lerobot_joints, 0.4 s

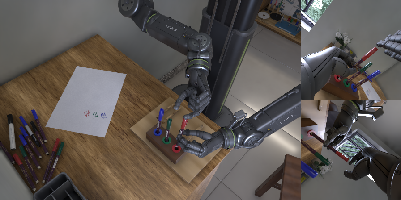R joints 36 -2 -86 93 -36 -56 -15, 447 209 216, 99 -3 -16, 2 99 -12, 12, tips 13 22 104, 13 56 105, 5 36 62, -8 34 55, -18 33 50. L joints -4 47 -36 84 25 35 102, 452 227 118, 37 -93 -1, -93 -37 -3, 5, tips 12 -30 105, 20 -48 105, 6 -48 106, -8 -36 47, -18 -35 43. Torso joints 800. Base. Camera 788 415 763, -44 -42 -79, -71 71 2
{"right_j1.pos": 36.4, "right_j2.pos": -1.6, "right_j3.pos": -86.4, "right_j4.pos": 92.7, "right_j5.pos": -36.0, "right_j6.pos": -56.4, "right_j7.pos": -14.8, "right_grip.pos": 14, "right_thumb_x.pos": 12.8, "right_thumb_y.pos": 22.2, "right_thumb_z.pos": 104.2, "right_index_x.pos": 12.7, "right_index_y.pos": 56.2, "right_index_z.pos": 105.4, "right_middle_x.pos": 4.9, "right_middle_y.pos": 36.3, "right_middle_z.pos": 62.2, "right_ring_x.pos": -8.5, "right_ring_y.pos": 33.7, "right_ring_z.pos": 55.3, "right_little_x.pos": -18.0, "right_little_y.pos": 32.5, "right_little_z.pos": 49.5, "left_j1.pos": -4.3, "left_j2.pos": 47.1, "left_j3.pos": -35.7, "left_j4.pos": 83.8, "left_j5.pos": 25.5, "left_j6.pos": 35.4, "left_j7.pos": 101.5, "left_grip.pos": 7, "left_thumb_x.pos": 12.1, "left_thumb_y.pos": -30.1, "left_thumb_z.pos": 104.7, "left_index_x.pos": 20.3, "left_index_y.pos": -48.1, "left_index_z.pos": 104.8, "left_middle_x.pos": 5.6, "left_middle_y.pos": -48.0, "left_middle_z.pos": 106.0, "left_ring_x.pos": -8.2, "left_ring_y.pos": -35.9, "left_ring_z.pos": 47.0, "left_little_x.pos": -18.2, "left_little_y.pos": -34.8, "left_little_z.pos": 42.6, "t1.pos": 799.5, "forward.pos": 0.0, "left.pos": 0.0, "turn_left.pos": 0.0}

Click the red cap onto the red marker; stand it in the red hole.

{"right_j1.pos": 35.8, "right_j2.pos": -1.5, "right_j3.pos": -86.6, "right_j4.pos": 91.0, "right_j5.pos": -37.4, "right_j6.pos": -55.2, "right_j7.pos": -13.4, "right_grip.pos": 15, "right_thumb_x.pos": 12.8, "right_thumb_y.pos": 22.1, "right_thumb_z.pos": 104.1, "right_index_x.pos": 12.4, "right_index_y.pos": 55.6, "right_index_z.pos": 105.4, "right_middle_x.pos": 4.7, "right_middle_y.pos": 36.4, "right_middle_z.pos": 62.3, "right_ring_x.pos": -8.6, "right_ring_y.pos": 33.6, "right_ring_z.pos": 54.9, "right_little_x.pos": -18.1, "right_little_y.pos": 32.9, "right_little_z.pos": 49.0, "left_j1.pos": -4.4, "left_j2.pos": 48.3, "left_j3.pos": -35.8, "left_j4.pos": 85.1, "left_j5.pos": 25.9, "left_j6.pos": 32.7, "left_j7.pos": 101.9, "left_grip.pos": 0, "left_thumb_x.pos": 12.8, "left_thumb_y.pos": -40.1, "left_thumb_z.pos": 101.7, "left_index_x.pos": 19.4, "left_index_y.pos": -43.7, "left_index_z.pos": 103.2, "left_middle_x.pos": 5.2, "left_middle_y.pos": -42.1, "left_middle_z.pos": 103.7, "left_ring_x.pos": -8.3, "left_ring_y.pos": -35.2, "left_ring_z.pos": 46.9, "left_little_x.pos": -17.9, "left_little_y.pos": -34.8, "left_little_z.pos": 42.5, "t1.pos": 799.5, "forward.pos": 0.1, "left.pos": -0.1, "turn_left.pos": 0.0}
